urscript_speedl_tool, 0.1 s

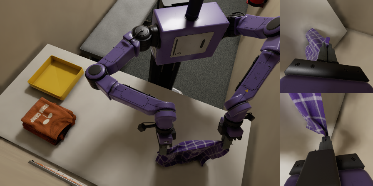R 116 822 179, 5 88 -46, 9 -47 -88, 2. L 391 823 208, 5 88 -47, 10 -47 -87, 6. Base. Camera 1093, 2 87 49, 100 -2 0

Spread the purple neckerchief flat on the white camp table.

speedl(in_tool([0.008, -0.122, 0.042, 0.10, 0.05, -0.05]), a=5) # right
rq_move(244) # right
speedl(in_tool([0.016, -0.125, 0.051, 0.00, 0.00, 0.00]), a=5) # left
rq_move(237) # left
set_base([0.000, 0.000, 0.00])
